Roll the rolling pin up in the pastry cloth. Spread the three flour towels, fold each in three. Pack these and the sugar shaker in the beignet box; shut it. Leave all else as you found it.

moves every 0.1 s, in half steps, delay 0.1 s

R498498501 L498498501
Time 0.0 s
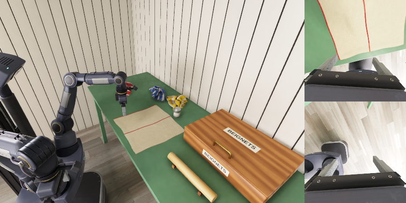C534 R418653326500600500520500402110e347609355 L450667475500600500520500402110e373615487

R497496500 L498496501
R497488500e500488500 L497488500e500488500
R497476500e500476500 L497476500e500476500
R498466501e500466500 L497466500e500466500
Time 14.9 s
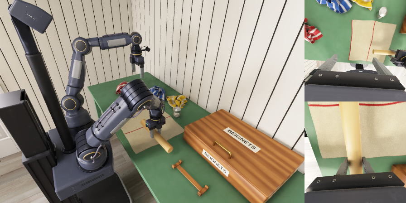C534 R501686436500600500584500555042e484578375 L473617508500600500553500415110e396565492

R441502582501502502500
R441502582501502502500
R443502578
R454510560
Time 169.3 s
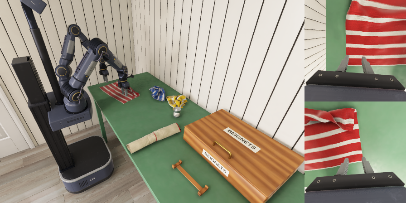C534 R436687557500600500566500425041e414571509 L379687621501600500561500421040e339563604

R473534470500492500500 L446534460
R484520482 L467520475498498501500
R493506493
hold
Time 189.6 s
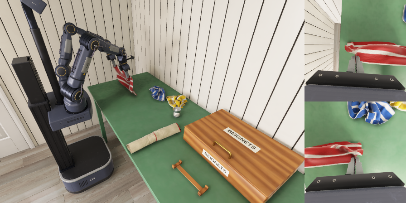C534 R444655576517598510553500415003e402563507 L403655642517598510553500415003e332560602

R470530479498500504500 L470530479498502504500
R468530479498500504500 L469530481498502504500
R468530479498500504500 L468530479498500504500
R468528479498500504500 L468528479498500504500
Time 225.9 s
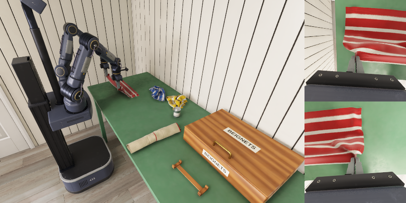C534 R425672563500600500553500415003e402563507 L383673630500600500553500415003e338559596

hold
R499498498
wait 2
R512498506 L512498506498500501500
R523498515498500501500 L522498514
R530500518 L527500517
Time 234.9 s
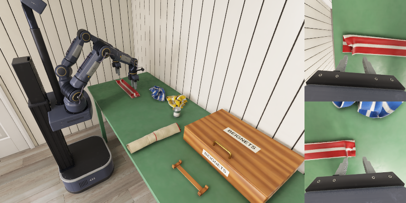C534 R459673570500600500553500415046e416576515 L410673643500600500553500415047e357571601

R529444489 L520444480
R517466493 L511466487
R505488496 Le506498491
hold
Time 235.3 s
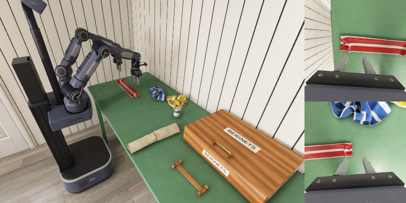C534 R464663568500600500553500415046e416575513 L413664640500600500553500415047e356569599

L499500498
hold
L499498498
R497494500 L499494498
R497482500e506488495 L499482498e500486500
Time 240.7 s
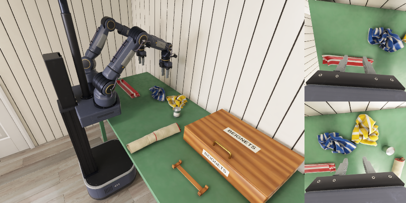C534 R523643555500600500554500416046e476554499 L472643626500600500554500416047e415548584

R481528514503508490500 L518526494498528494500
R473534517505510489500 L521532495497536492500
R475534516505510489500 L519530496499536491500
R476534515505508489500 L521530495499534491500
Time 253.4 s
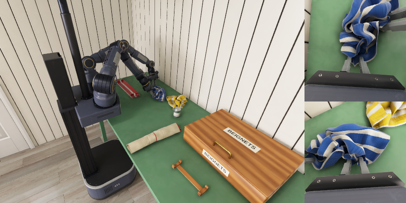C534 R500699579550586507514500401024e434584550 L502700615517595474415500447024e434595610

hold
hold
hold
hold
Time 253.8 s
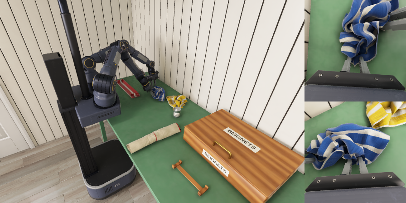C534 R500699578550587507514500401020e435583550 L502700615516595474415500447022e434595610

hold
R499504496500500500496 L498504497500500500496
hold
hold
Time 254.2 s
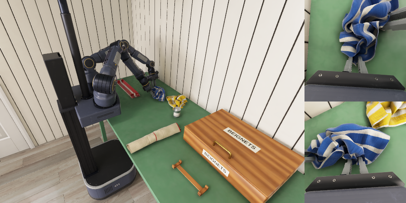C534 R500699578550587507514500401020e435583550 L502700615516595474415500447016e434595610

hold
R499504498500500500495 L498504497500500500496
hold
hold
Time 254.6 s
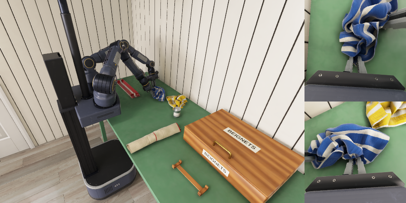C534 R500699578550586507514500401012e434584550 L502700615517595474415500447013e434595610

R499504496
R499504496501498502497 L498504497500500500497
L496504498500500500497
R499504496500500500500 L496504498500500500497
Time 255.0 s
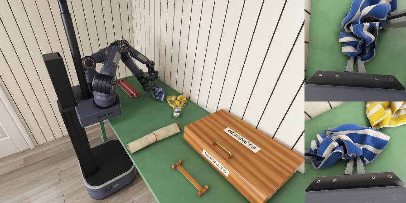C534 R500699578550587508514501401008e435583550 L502700615517595474415500447010e434595610

hold
L498506497501500502504
R500504497498500501497 L498506497501500502497
hold
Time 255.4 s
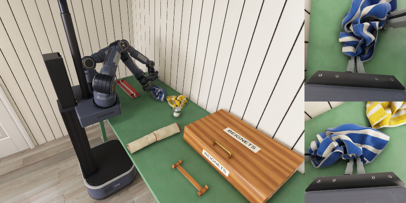C534 R500699578550586507514500401005e434584550 L502700615517595474415500447006e434595610

L498504497500500500497
hold
hold
L498506497500500500504
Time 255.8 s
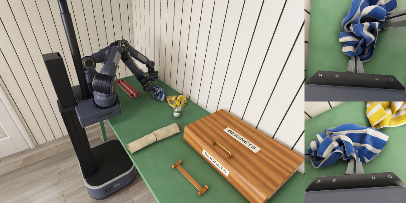C534 R500699578550587507514500401004e435583550 L502700615517595474415501447003e434595610

hold
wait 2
R499498498 L499498498
hold
R500500497
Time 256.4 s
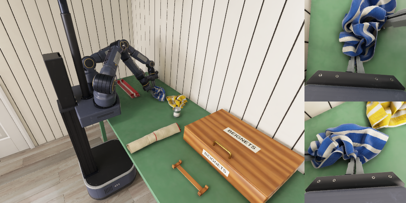C534 R500699578549587507514500401004e435583550 L502700615517595474415500447005e434595610

hold
hold
R499500498500500500503
R499500498500500500497 L500500497500500500497
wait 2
R499500498500500500504 L499500498502500499504
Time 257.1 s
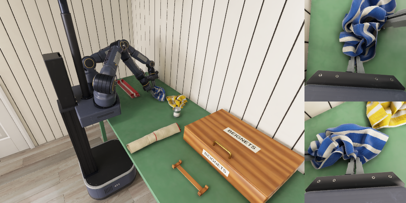C534 R500699578549587507514500401004e435583550 L502700615517595474415500447005e434595610

L499500498502500499504
L498500497500500500500
hold
hold
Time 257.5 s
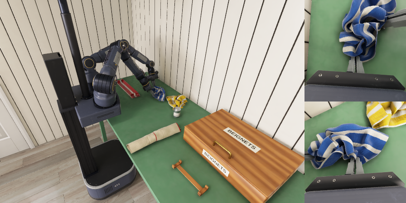C534 R500699578549587507514500401003e435583550 L502700615517595474415501447003e433595610

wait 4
R499492496 L497490500
R498482494 L497482500
R497478492502500499504 L498478501
R497478492 L497478500
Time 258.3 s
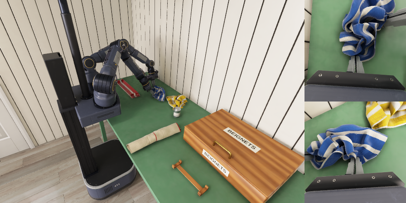C534 R500698578549587507514500401003e435582549 L501698616517595474415501447003e433593610

R497478492500500500500 L496476501
R498476494498498501500 L494476502500498500500
R498474494498488504500 L490474503501490502500
R500472493496476508500 L485470503504482505500
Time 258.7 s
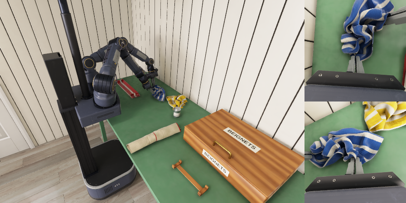C534 R500693577549587507515500401003e434577547 L500694616517595474416501446003e431590611

R500470490495470511500 L482468503504478505500
R500470490495470511500 L481470504505478504500
R500468490495470511500 L479468505505476504500
R499470488494470512500 L480468502505476506500
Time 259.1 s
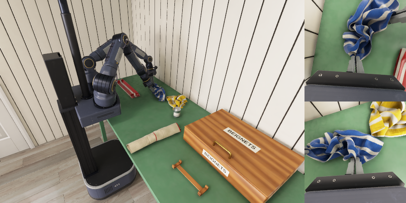C534 R500687576541590513534498406003e444568539 L497687618518596479425500434003e429581609

R499470491495472511500 L481468504505478506500
R499470491495470511500 L481468504504478505500
R497470490494470509500 L481468504504478505500
R499468488495470511500 L481468504504476505500
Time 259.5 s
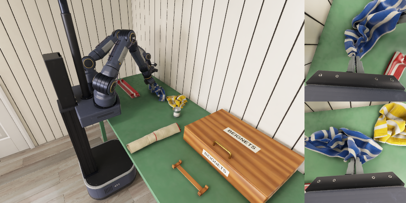C534 R500681574530594517554498416003e458560527 L493681619517597485437500422003e427573605

R499468488495470511500 L479468505505476506500
R500470490495472511500 L481470504504478505500
R498482494496482505500 L487480502504486502500
hold
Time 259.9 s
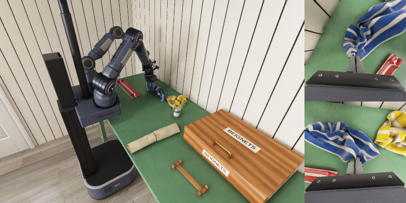C534 R500674572519596519571500430003e470557513 L489674620516598491451500413003e424566600

hold
hold
R499498498
hold
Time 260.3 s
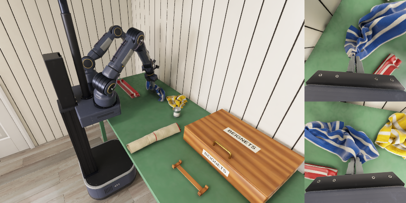C534 R500674572518596519573500432003e471557512 L488674620516598492453501411003e424565600

hold
hold
R503476493497486502500 L494476499501488502500
R508454487495474504500 L490454500500478503500
R512442482494470505500 L487442499501474504500
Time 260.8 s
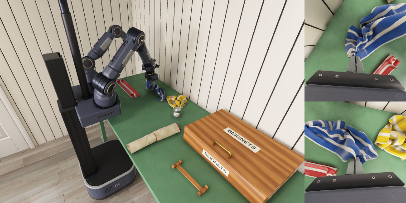C534 R500669571515597519579499439003e473556507 L487669621515599494461500408003e423562598

R508446484492470503500 L487444502501474504500
R509448486492470503500 L488446504501472504500
R509448486492468503500 L487446502501472504500
R509446486492468503500 L487444499501474504500
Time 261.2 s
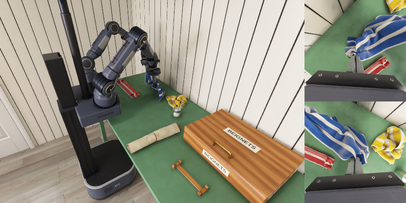C534 R502659568510598516590499456003e476554500 L485659621513599497478500402003e420557594

R508444484492470503500 L487444502501474504500
R508444484492470503500 L485446503501472504500
R508446484494470502500 L487446502500472503500e490480475
R508446484494468502500 L488446501500474503500
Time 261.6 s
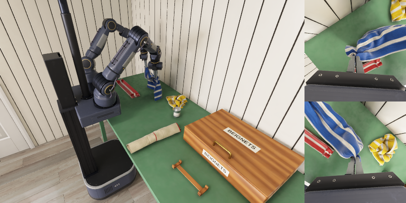C534 R505647565504599512598499478003e478553493 L483647622511599500498500400003e416551589

R510446483492468503500 L488444501501474504500
R513446481494470502500 L488446494501476504500
R517450476494474499500 L491450487501480504500
R519450472496474498500 L493448483500480503500
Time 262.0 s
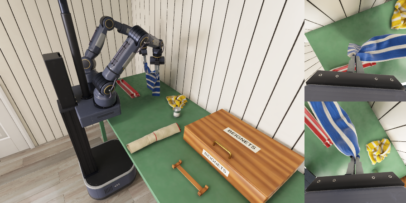C534 R508634560500600508600500503003e478551487 L480634621508600502518500402003e413546583

R519450472496474498500 L496450484498480504500
R518450474497474500500 L494450482498482504500
R518450474497472500500 L493450483498482504500
R519450472496472498500 L493450483500480503500
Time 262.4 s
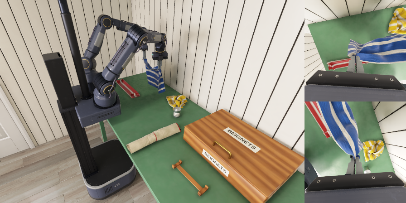C534 R512625555500600506598499521003e477550484 L480625618505600501531500405003e411544580

R519450472496474498500 L494450482500480503500
R519448472496474498500 L493448483498482504500
R517448473494474499500 L493448483498482504500
R517450473494474499500 L493452483498480504500
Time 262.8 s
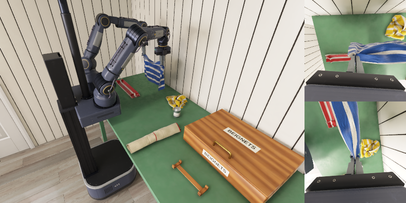C534 R516614549500600503592499540003e476549481 L478614614503600501544500410003e409542577

R518454474496474498500 L494454485498482504500
R510470483499484498500 L496470491500488503500
hold
R499498498 L497498500
